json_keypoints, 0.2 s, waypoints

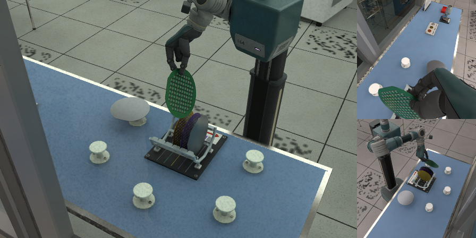R 497 43 347, 32 40 -86, 29 -91 -31, 0, tips 15 40 124, 23 52 125, 6 50 125, -10 42 56, -22 41 51. Base. Camera 1197 742 981, -54 -55 -64, -71 70 0
{"arm": {"points": [458.9, -4.9, 450.7, 494.5, 51.6, 350.5, 500.2, 33.5, 344.3], "thumb": [15.2, 39.6, 123.7], "index": [23.2, 51.9, 124.6], "middle": [6.4, 50.1, 124.9], "ring": [-9.9, 42.3, 56.2], "little": [-21.6, 41.5, 51.3]}, "base": [0.0, 0.0, 0.000]}

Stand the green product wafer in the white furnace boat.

{"arm": {"points": [424.3, -19.1, 428.9, 472.0, 19.5, 325.3, 477.4, 0.4, 322.6], "thumb": [16.3, 53.9, 118.6], "index": [21.2, 44.5, 121.8], "middle": [5.5, 42.9, 120.9], "ring": [-10.4, 41.8, 56.7], "little": [-21.2, 41.5, 51.3]}, "base": [0.0, -0.1, 0.000]}
